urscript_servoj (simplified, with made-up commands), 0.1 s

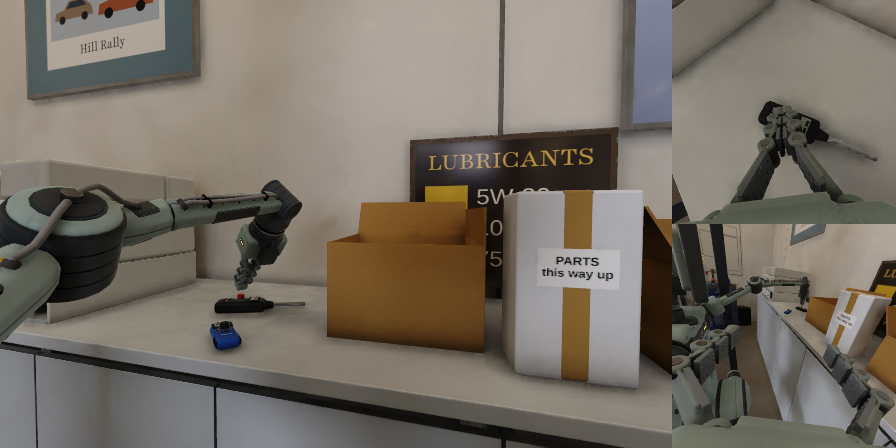R joints 11 60 60 113 -36 91 -11, 309 -336 1198, 36 93 -7, 93 -37 -9, 116. L joints 119 25 -123 42 80 -80 -110, 795 441 1069, 38 58 -71, 84 -55 0, 0. Torso joints 289. Camera 155 27 1220, 96 29 -3, 29 -96 0
right: servoj([0.1916, 1.0481, 1.0397, 1.9777, -0.6294, 1.5825, -0.1984])
right: rq_move(0)
left: servoj([2.0711, 0.4345, -2.1485, 0.7308, 1.4047, -1.3932, -1.9268])
left: rq_move(255)
set_torso([0.289])

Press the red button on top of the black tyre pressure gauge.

left: servoj([2.0671, 0.4403, -2.1482, 0.7434, 1.3994, -1.3885, -1.9154])
